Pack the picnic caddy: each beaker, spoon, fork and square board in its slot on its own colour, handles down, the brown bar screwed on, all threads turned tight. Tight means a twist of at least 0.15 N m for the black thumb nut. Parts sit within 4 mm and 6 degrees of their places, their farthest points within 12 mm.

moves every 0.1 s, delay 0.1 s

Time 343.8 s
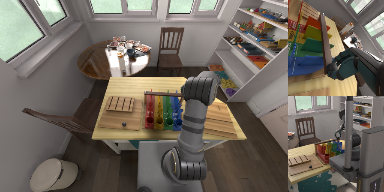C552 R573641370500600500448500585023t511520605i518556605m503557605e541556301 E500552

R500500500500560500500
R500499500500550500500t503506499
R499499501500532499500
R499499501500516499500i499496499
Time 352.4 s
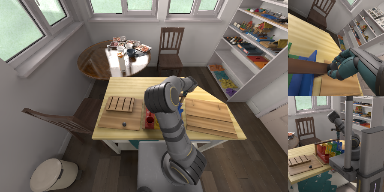C552 R574641370500600500563500577021t513522604i518555605m503556604e513559296 E500552

R501499500500499500500t501510498i500494499m500498500
R501499500500498500500t500504500i500498500m500499500e501500500
R501499500500496500500t500499500i500501500m500501500e503498499
R501500501500495500500t500499500i500501500
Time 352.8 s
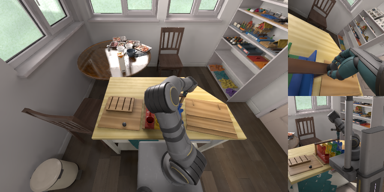C552 R574641370500600500562500579023t513520605i518556605m503556605e513559296 E500552

R501500500500492500500t500498500i500502500m500502500
R501500500500489501500i500503500m500503500
R501501500500480501500t500496500i500505500m500505500
R500501500500470501500t500496499i500505500
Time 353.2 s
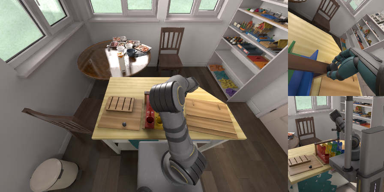C552 R574641370500600500554500584027t513518605i518558605m503558605e516557295 E500552

R500499500500457500500t500497499m500503500
R500497500500447500500
R501497500501441500500m500501500
R500498500501439500500
